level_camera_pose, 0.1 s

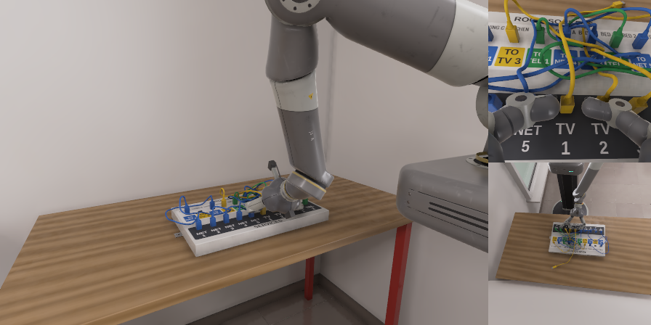R 60 338 817, -33 55 77, 91 -4 42, 22, tips 0 -22 156, 30 124 158, 0 23 159, -30 124 158. Base. Camera 404, 0 23 97, 100 1 0
R515585454467555577591496542022t500500500i500500500m500500500r500500500 B500500500

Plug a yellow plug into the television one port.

R514584455464555576589496545025t500495501i500504496m500498501r500502498
